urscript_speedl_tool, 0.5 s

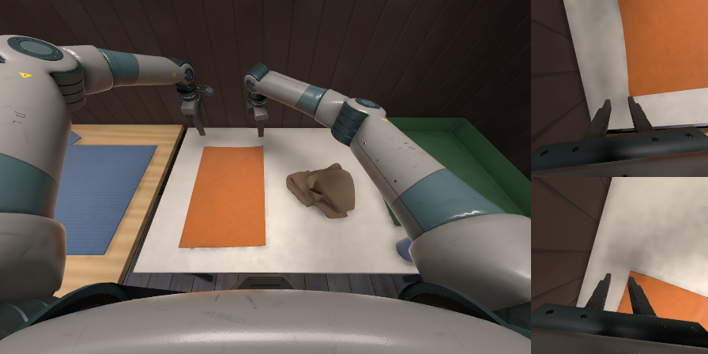R -25 542 642, 0 98 20, 19 20 -96, 40. L -287 542 650, -1 100 8, 1 8 -100, 40. Base. Head 0 54. Camera 637, 0 82 57, 100 0 0

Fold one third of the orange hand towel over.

speedl(in_tool([0.000, 0.002, -0.002, 0.00, 0.00, 0.00]), a=5) # right
rq_move(176) # right
speedl(in_tool([0.000, 0.002, -0.002, 0.00, 0.00, 0.00]), a=5) # left
rq_move(176) # left
set_base([0.000, 0.000, 0.000])
set_head([0.00, 0.00])
